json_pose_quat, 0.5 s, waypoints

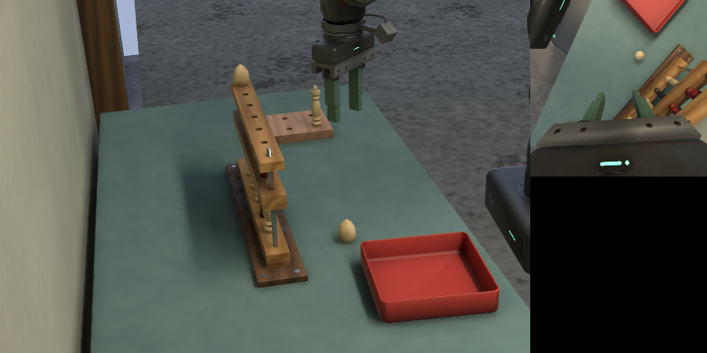R 453 18 197, 1 1 -100, 69 72 1, 50. Base. Camera 620 1335 736, -2 -90 -44, -100 5 -6
{"arm": {"position": [0.453, 0.018, 0.197], "rotation": [0.001, 0.373, 0.928, 0.003], "gripper": 0.050}, "base": [0.000, 0.000, 0.000]}

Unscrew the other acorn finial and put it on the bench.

{"arm": {"position": [0.497, -0.060, 0.256], "rotation": [0.001, 0.775, 0.632, 0.002]}}
